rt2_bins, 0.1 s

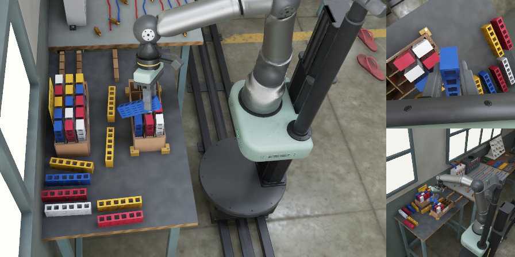R 468 182 1048, 0 36 -93, 44 83 32, 22. Base. Camera 562 994 2093, -16 -56 -81, -98 15 9

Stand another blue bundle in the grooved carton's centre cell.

0 128 123 132 135 137 120 218 128 128 128
